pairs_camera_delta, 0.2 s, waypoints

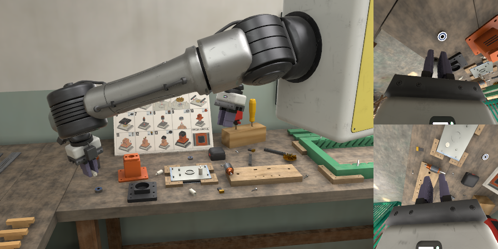R 132 -6 1128, -21 97 10, -59 -21 78, 17. L -308 146 1050, 12 90 41, 67 -38 64, 13. Base. Camera 564, -2 -95 -32

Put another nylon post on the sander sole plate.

R: position x=-52 y=-21 z=+20 rotation rx=-8.9 ry=-6.8 rz=+11.4 | L: position x=+54 y=-28 z=+12 rotation rx=+1.9 ry=-13.7 rz=-14.2 grip=-12 | base forward=+0 left=+0 turn_left=+0.0
